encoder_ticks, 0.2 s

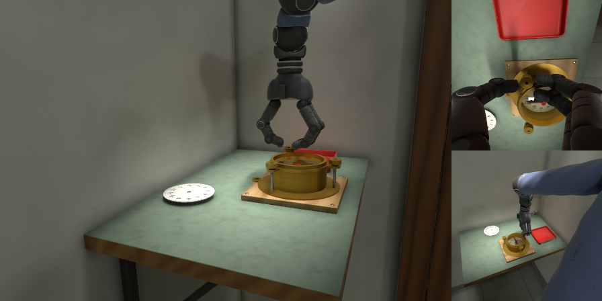R joints 130 17 -126 101 -61 33 -49, 761 -35 88, 0 0 -100, -77 -64 0, 26, tips 0 -25 158, 15 24 160, -15 23 160. Torso joints 450. Base. Camera 41 374 279, 92 -31 -23, -33 -94 -3
3526,2238,616,3199,1359,2423,1488,26,0,-25,158,15,24,160,-15,23,160,450,0,0,2048

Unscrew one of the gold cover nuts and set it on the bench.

3501,2254,656,3195,1314,2401,1762,26,0,-25,158,15,24,160,-15,23,160,450,0,0,2048
